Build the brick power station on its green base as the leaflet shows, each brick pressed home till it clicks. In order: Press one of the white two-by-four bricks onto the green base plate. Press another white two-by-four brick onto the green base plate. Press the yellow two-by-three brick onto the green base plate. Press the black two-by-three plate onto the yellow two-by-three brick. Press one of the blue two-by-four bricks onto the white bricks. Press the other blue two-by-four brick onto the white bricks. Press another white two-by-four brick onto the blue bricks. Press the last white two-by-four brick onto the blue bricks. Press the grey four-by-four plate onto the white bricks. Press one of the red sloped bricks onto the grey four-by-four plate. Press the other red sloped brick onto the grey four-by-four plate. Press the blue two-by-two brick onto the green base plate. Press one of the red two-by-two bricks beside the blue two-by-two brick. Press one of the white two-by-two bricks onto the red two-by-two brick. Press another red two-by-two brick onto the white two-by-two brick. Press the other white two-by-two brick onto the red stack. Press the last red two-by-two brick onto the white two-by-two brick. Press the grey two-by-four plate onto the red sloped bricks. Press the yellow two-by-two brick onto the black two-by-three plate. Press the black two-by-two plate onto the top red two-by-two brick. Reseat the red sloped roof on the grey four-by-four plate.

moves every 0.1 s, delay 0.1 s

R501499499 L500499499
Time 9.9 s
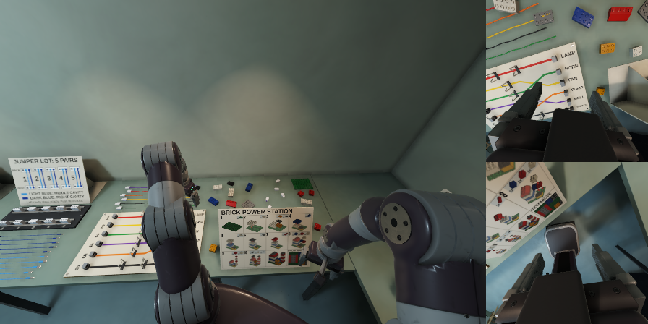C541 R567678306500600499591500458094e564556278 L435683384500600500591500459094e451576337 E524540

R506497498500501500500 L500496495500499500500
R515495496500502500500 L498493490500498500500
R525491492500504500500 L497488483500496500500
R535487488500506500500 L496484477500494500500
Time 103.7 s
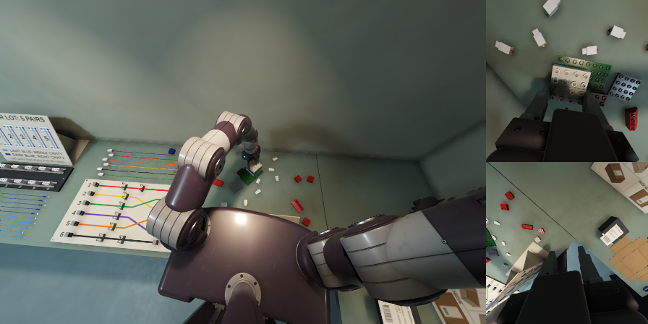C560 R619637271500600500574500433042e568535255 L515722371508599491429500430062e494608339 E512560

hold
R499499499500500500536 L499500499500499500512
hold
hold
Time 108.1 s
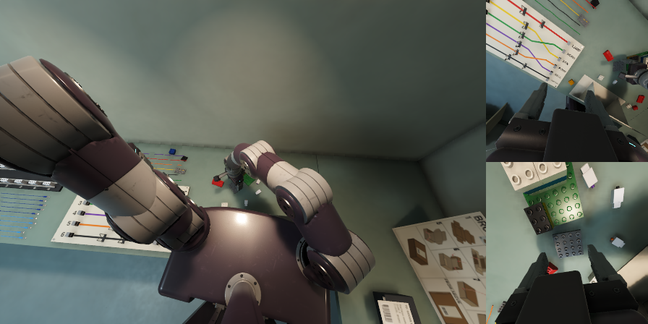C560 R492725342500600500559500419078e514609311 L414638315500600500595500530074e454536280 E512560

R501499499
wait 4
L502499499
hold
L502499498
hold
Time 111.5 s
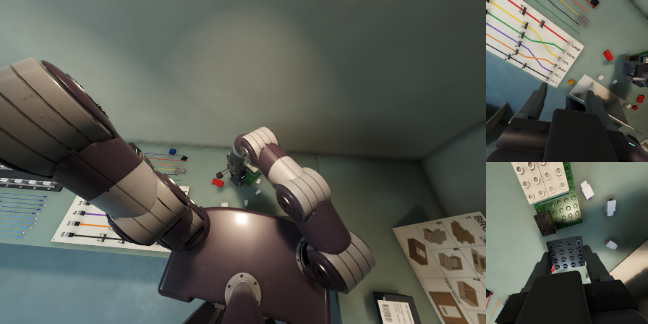C560 R497717345500600501561500421063e515600316 L414638315500600500595500530074e454536280 E512560

R532488531500496500500
R533492532500496499500
R533495531500495499500
R530499528501496500500
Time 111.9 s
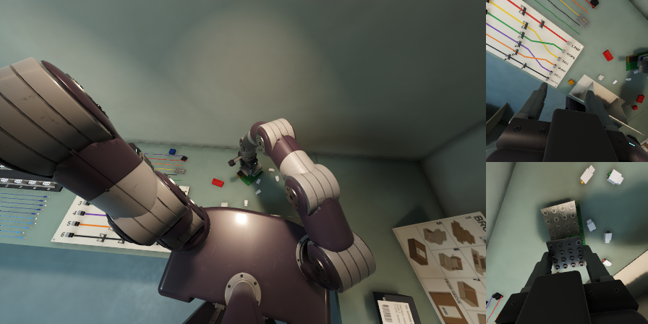C560 R512713361500600499567499426063e528599323 L414638315500600500595500530074e454536279 E512560

R525502523501497500500
R515506514501498499500
R507508505
hold
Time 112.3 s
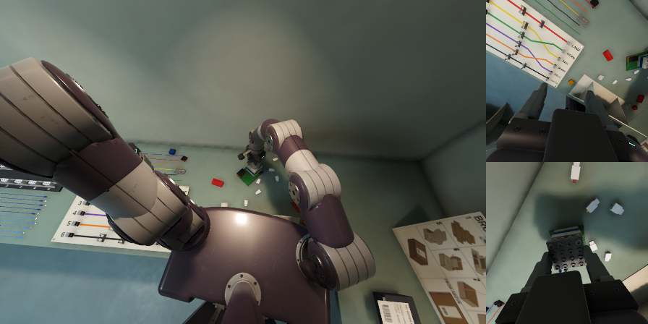C560 R519715367500600500569500428063e533604325 L414638315500600500595500530074e454536279 E512560

hold
R500499499
hold
hold
hold
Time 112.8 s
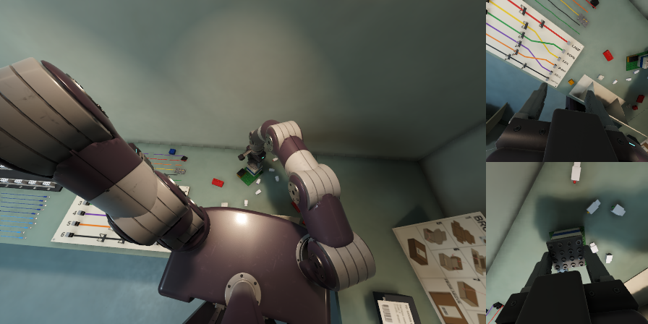C560 R519716368500600500569500428063e533604325 L414638315500600500595500530074e454536279 E512560

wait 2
R500503496
R499506494
R500505495
R501502498
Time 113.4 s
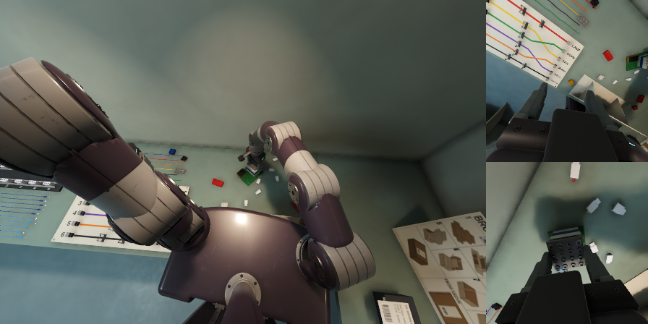C560 R519717366500600500569500428063e532605325 L414638315500600500595500530074e454536279 E512560

R501502499
R500503499
R500503499
R501502499
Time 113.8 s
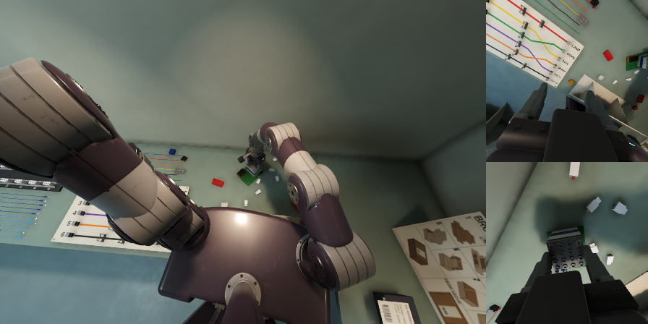C560 R519719366500600500569500428063e532606325 L414638315500600500595500530074e454536279 E512560

hold
hold
hold
R501501499500500500511
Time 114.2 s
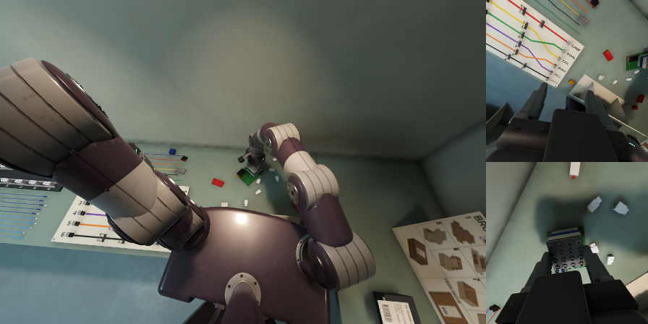C560 R519719367500600500569500428063e532607326 L414638315500600500595500530074e454536280 E512560

hold
R501501499
hold
R501496499
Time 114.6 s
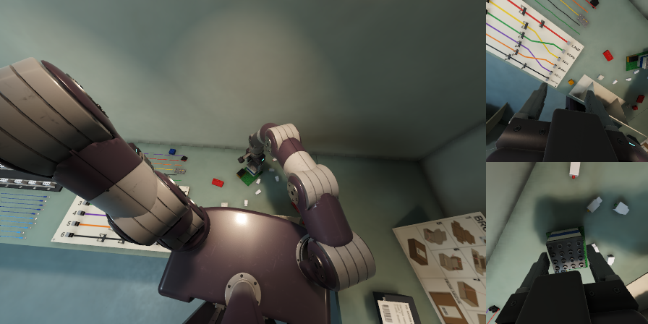C560 R519719366500600500569500428074e532607325 L414638315500600500595500530074e454536279 E512560

R501490499
R499488497
R495491494
R495494494
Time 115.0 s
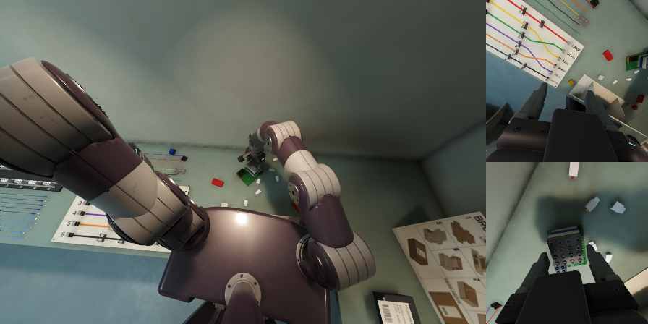C560 R518716365500600500569500428074e531603325 L414638315500600500595500530074e454536279 E512560

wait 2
R500499499
hold
R500499499500500500462
hold
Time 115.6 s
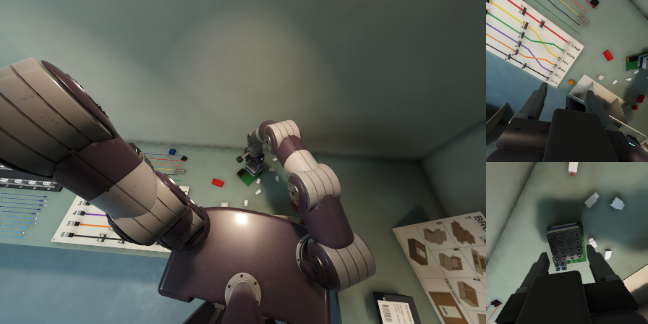C560 R517715365500600500569500428073e531602324 L414638315500600500595500530074e454536279 E512560

hold
hold
R499500497
R496501494
